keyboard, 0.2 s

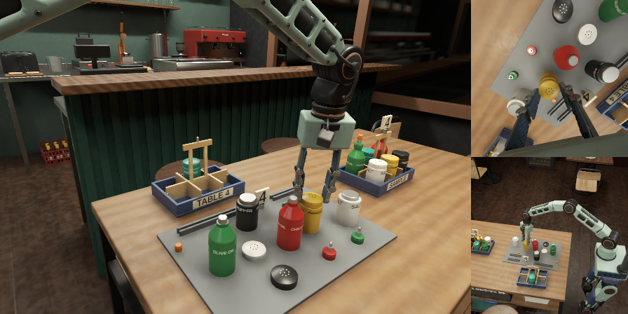R 181 311 572, -1 99 11, -100 -1 1, 48. Base. Camera 416, 1 37 93, 100 -2 0

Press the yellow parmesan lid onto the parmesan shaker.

> r16 x12
